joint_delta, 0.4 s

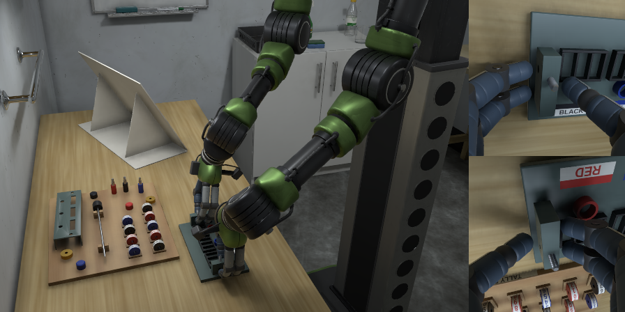R joints -37 13 55 -31 -79 -35, 482 7 33, 27 19 -94, 3 98 20, 24, tips 0 -21 145, 12 20 146, -12 20 146. L joints 12 14 50 50 -84 56, 495 194 34, 5 -21 -98, -9 -97 21, 25, tips 0 21 145, 12 -21 147, -12 -21 147. Torso joints 816. Base. Camera 796 926 710, -36 -81 -47, -92 40 1

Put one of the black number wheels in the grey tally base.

R500489537502477486504t500498501i500501500m500501500 L500484546498480524502t500501500i500499500m500499500
